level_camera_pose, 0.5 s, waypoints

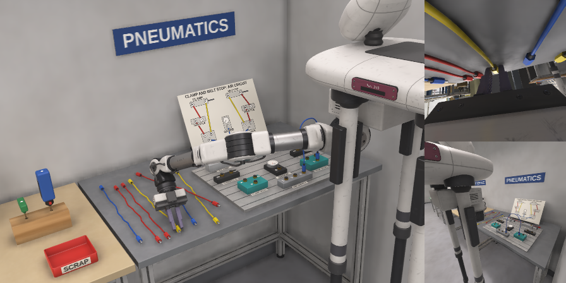R -176 875 1337, 25 70 -67, 94 0 35, 15. Base. Camera 892, -2 39 92, 100 6 0
R456719584525570433594500535015 B500500500

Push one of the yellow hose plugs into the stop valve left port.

R456715584525571434594501535000
